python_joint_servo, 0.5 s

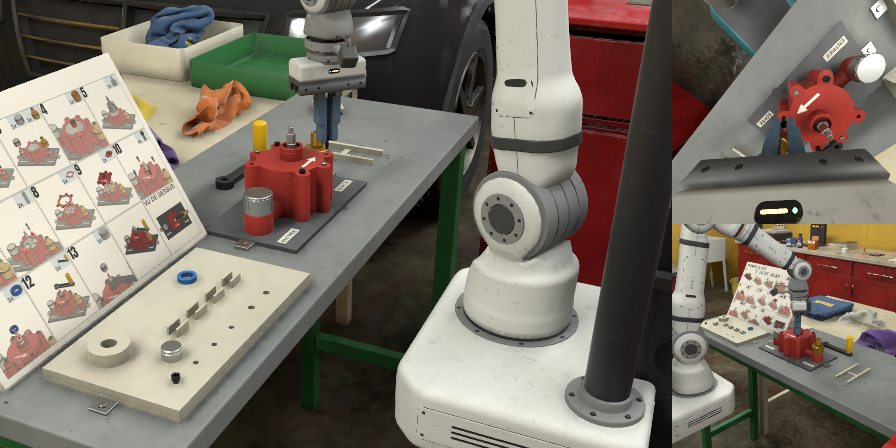R joints 24 4 121 0 55 -163, 415 -156 106, 0 0 -100, 65 76 0, 8. Torso joints 441. Camera -94 989 558, 35 -83 -44, -92 -40 1
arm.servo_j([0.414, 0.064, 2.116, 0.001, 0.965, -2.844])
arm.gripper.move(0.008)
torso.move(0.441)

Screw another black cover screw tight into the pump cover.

arm.servo_j([0.419, 0.074, 2.120, 0.003, 0.952, -2.854])
arm.gripper.move(0.000)
